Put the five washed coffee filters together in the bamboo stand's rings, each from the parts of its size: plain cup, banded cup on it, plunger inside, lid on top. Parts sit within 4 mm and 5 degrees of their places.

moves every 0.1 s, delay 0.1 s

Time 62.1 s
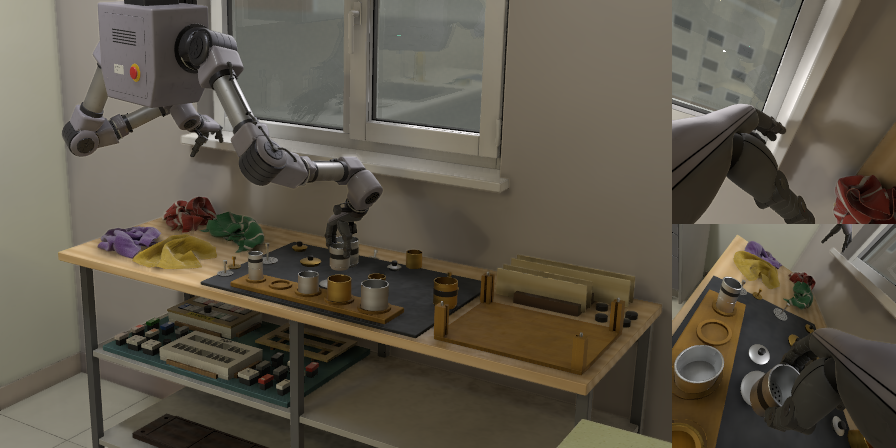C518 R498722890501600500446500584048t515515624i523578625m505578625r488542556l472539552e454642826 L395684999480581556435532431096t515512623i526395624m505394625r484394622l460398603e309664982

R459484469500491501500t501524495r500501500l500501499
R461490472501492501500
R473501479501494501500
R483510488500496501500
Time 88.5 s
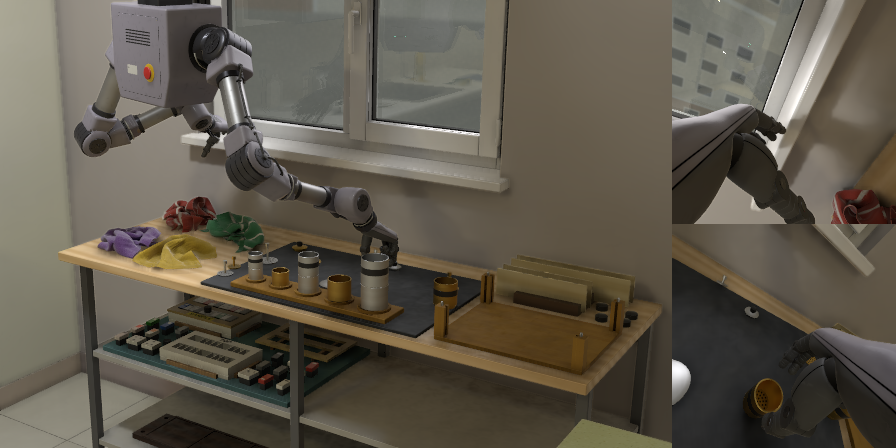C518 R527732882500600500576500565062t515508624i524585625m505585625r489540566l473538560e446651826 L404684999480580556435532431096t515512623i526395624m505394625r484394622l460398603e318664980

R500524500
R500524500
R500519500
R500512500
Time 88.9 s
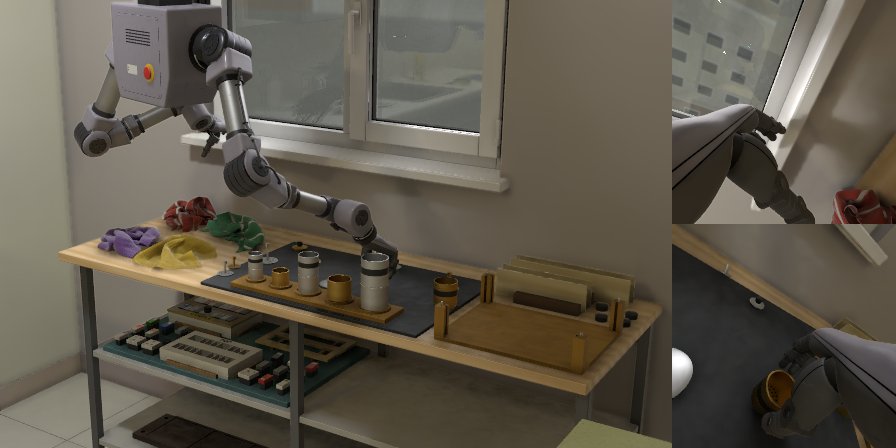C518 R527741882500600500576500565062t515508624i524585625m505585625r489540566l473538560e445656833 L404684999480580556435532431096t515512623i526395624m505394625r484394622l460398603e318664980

hold
hold
hold
Rt500504500i500496500m500497500
Rt500507500i499493500m500493500
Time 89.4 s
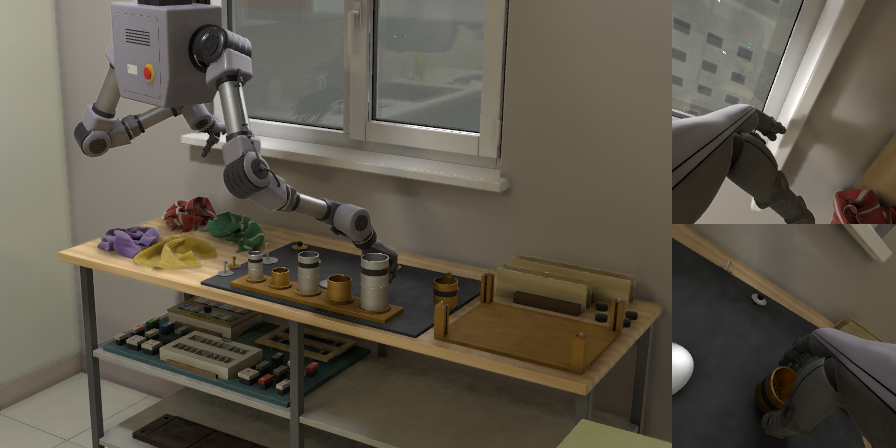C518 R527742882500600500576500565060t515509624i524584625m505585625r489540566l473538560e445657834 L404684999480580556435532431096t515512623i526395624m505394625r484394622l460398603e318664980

Rt500510500i499490500m500490500
Rt500511500i499490500m500489500
Rt500503500i500498500m500499500
Rt501509498i500496499m500498499r500500498l500500498
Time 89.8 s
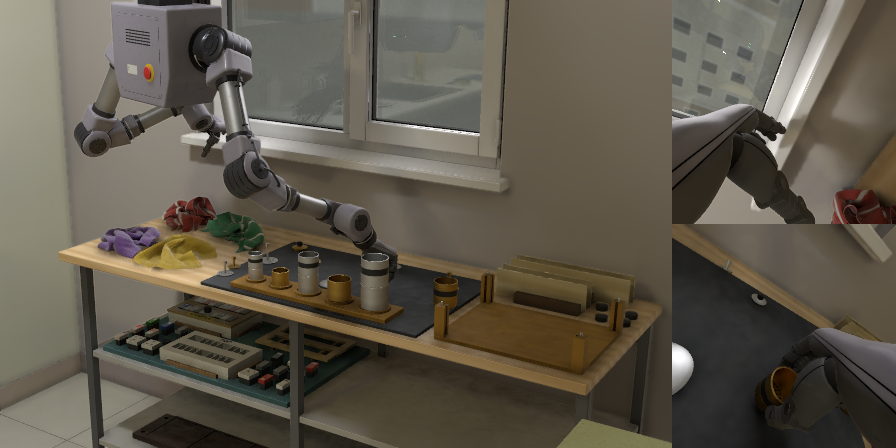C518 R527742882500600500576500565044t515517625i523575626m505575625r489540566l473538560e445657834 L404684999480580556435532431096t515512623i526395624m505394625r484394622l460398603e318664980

Rt502519497i499493499m500494498r500500497
Rt502521495i499490498m500491497l500500497
R500495500i499489498r500500497
R500485500500501500500t501522495i499486497m500488497r500500497l500500498
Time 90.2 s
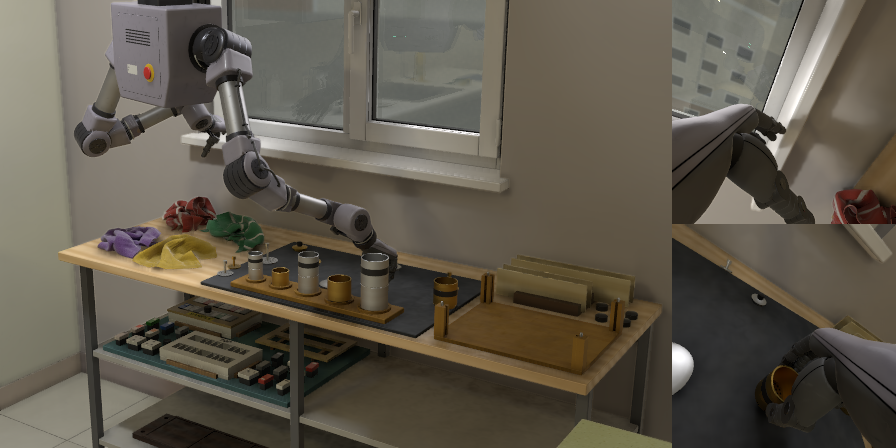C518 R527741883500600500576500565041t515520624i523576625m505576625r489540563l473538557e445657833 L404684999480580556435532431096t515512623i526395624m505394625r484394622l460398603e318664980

R500471500l500500498
R501459499500502500500r500500497l500500498
R501450499500502500500
R500446499500502500500t503522495i499487498r500501497l500501498
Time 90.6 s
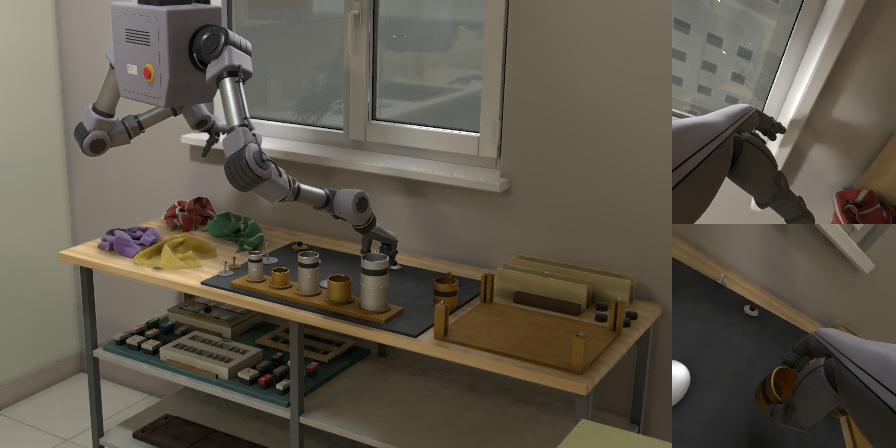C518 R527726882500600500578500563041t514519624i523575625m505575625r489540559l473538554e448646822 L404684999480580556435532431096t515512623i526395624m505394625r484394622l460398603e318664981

R493451501500502500500
R482460502500503500500
R470469504r500501499l500501498
R457481506501502501500
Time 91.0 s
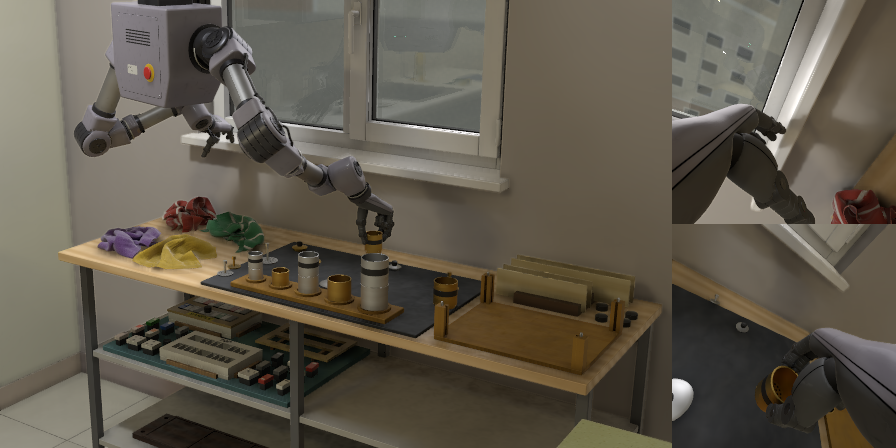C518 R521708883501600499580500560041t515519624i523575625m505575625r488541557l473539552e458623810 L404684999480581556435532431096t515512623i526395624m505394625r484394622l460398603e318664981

R450492507501502501500
R444497506501503501500
R445500505500503501500
R446501505500503500500
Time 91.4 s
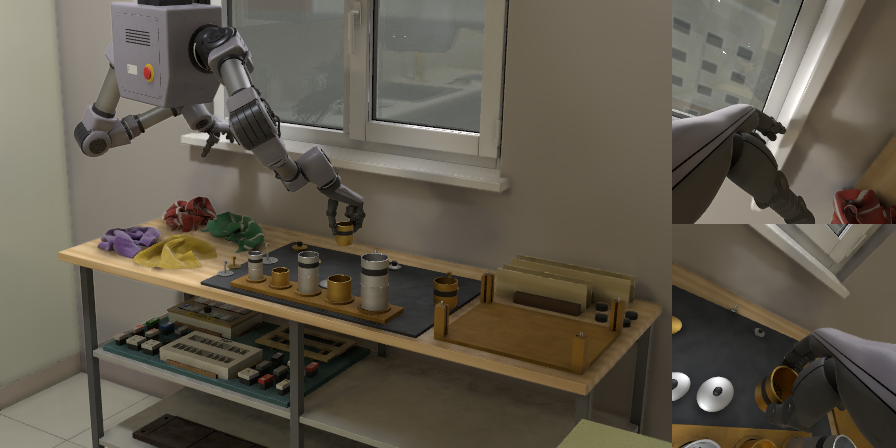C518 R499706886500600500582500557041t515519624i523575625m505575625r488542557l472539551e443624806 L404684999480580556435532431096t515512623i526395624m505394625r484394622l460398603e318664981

R445502507
R445501506500502501500
R446503506500503501500
R448509506
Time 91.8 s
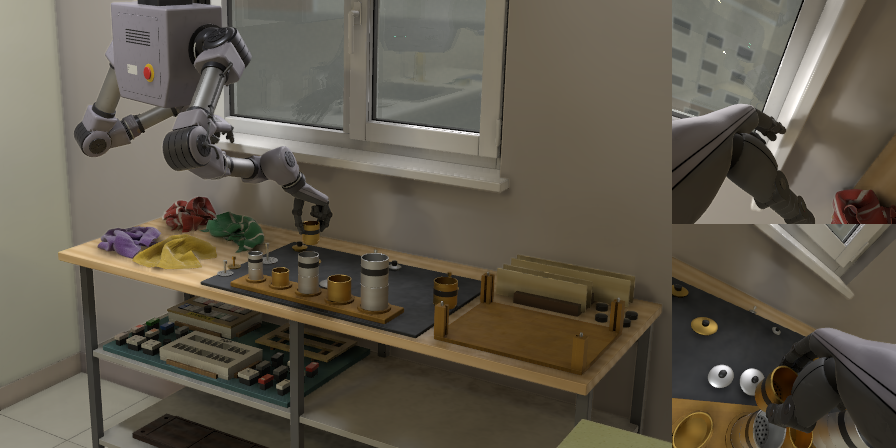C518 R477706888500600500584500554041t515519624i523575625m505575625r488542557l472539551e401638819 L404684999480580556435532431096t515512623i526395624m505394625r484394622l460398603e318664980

R452518505500502500500
R465530503500503501500
R480537502
R492533501501501500500
